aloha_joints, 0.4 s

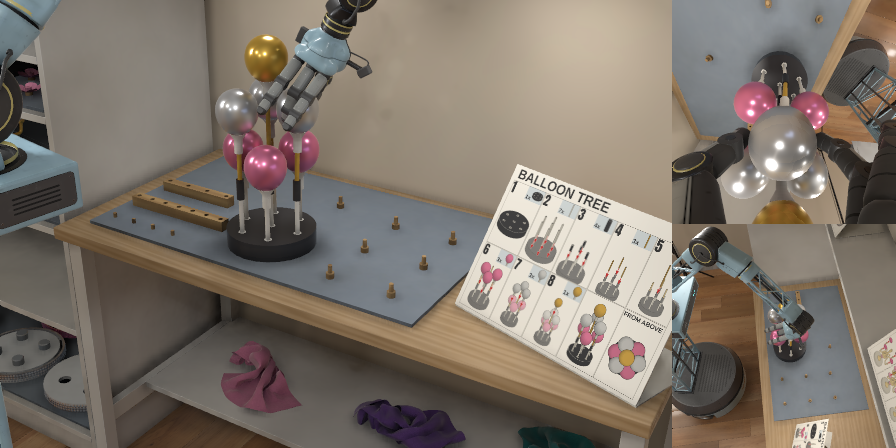R joints -3 42 -24 89 35 74 126, 724 -70 334, -19 37 -91, -94 -34 6, 83, tips 0 -56 176, 30 122 159, 0 51 178, -30 122 159. Torso joints 610. Camera -535 -1323 910, 67 61 -43, 68 -74 0
[-0.046, 0.739, -0.422, 1.559, 0.604, 1.292, 2.196, 0.55, 0.000, -0.056, 0.176, 0.030, 0.122, 0.159, 0.000, 0.051, 0.178, -0.030, 0.122, 0.159, 0.610]

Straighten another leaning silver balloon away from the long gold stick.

[-0.033, 0.736, -0.416, 1.567, 0.619, 1.286, 2.181, 0.53, 0.000, -0.054, 0.176, 0.030, 0.123, 0.158, 0.000, 0.050, 0.177, -0.030, 0.122, 0.159, 0.610]
